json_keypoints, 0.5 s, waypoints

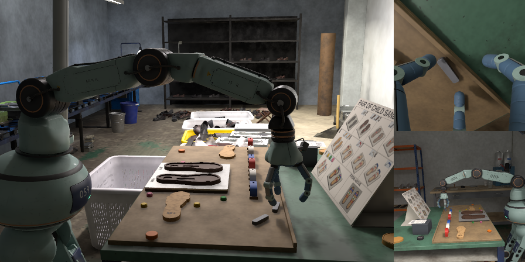R 693 -121 912, 5 -1 -100, 30 -95 3, 75, tips 0 -45 147, 39 23 146, -39 23 146. Base. Camera 593 -1130 1299, -12 97 -21, 99 12 -1
{"arm": {"points": [687.2, -119.2, 1032.0, 679.1, -75.6, 910.9, 707.6, -166.0, 913.5], "thumb": [0.0, -45.4, 146.9], "index": [39.4, 22.6, 146.5], "middle": [-39.2, 22.8, 146.3]}, "base": [0.0, 0.0, 0.000]}

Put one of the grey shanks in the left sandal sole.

{"arm": {"points": [687.1, -119.3, 1007.5, 679.0, -75.6, 886.3, 707.6, -166.3, 889.1], "thumb": [0.0, -45.7, 146.6], "index": [39.7, 22.6, 146.5], "middle": [-39.1, 22.3, 146.4]}}
